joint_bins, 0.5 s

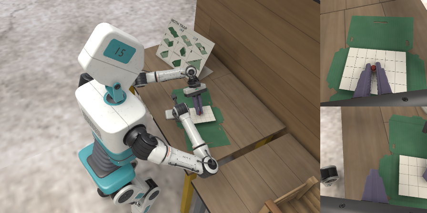R joints 51 40 -60 128 -120 80 15, 395 -39 61, 24 44 -87, 88 -48 0, 0. L joints 65 -4 -47 47 -107 87 -66, 548 -98 49, -14 -54 -83, -97 25 0, 13. Torso joints 317. Base. Camera -267 -747 1284, 40 51 -76, 78 -63 -1

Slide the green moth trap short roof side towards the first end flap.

128 128 128 127 128 127 127 1 122 125 124 115 127 117 117 17 128 128 128 128
